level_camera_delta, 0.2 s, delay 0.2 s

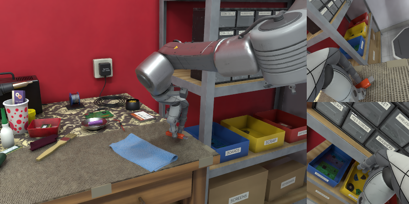R 506 308 1144, 0 100 0, -45 0 89, 104, tips 9 -10 133, 25 112 135, 7 113 135, -11 113 131. L 72 361 825, 0 100 0, -53 0 -85, 4, tips 16 -37 133, 17 -65 134, 7 -49 68, -11 -46 60. Camera 1148, 0 30 95, 100 0 0

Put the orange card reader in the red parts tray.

R500500500500500500500 L467456505501489500496t500492498i501507498m500501501r500501501
